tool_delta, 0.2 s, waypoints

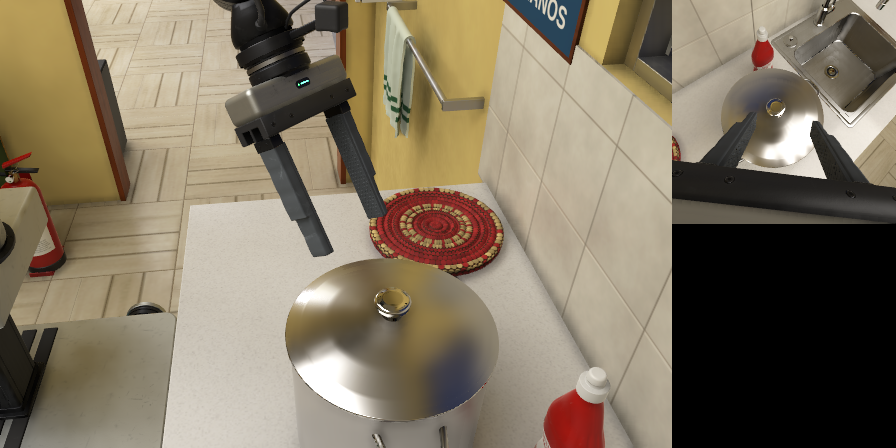R 9 395 501, 39 84 -39, -65 -5 -76, 80. Camera 723, -1 62 79, 100 1 0

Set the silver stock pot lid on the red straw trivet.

R507490533509488492500
